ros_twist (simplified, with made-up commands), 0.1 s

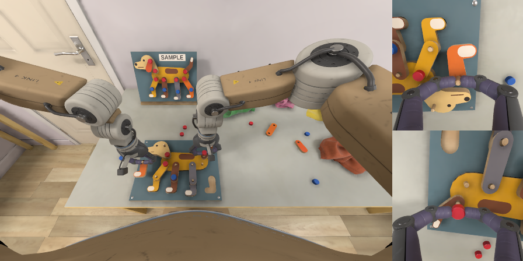R 344 -33 53, 0 0 -100, -13 99 0, 14, tips 0 -15 128, 0 16 129. L 297 205 67, 0 0 -100, 0 100 0, 3, tips 0 11 129, 0 -9 130. Base. Head 0 53. Camera 98 2 554, 59 0 -80, 0 -100 0

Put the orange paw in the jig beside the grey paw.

right_twist: {linear: {x: 0.000, y: 0.001, z: -0.028}, angular: {x: 0.00, y: 0.00, z: 0.00}}
right_gripper: {position: 0.000}
right_thumb: {thumb_x: 0.000, thumb_y: 0.000, thumb_z: 0.000}
right_index: {index_x: 0.000, index_y: 0.000, index_z: 0.000}
left_twist: {linear: {x: 0.000, y: 0.000, z: 0.000}, angular: {x: 0.00, y: 0.00, z: 0.00}}
left_gripper: {position: 0.000}
left_thumb: {thumb_x: 0.000, thumb_y: 0.000, thumb_z: 0.000}
left_index: {index_x: 0.000, index_y: 0.000, index_z: 0.000}
cmd_vel: {linear: {x: 0.000, y: 0.000}, angular: {z: 0.00}}
head: {pan: 0.00, tilt: 0.00}
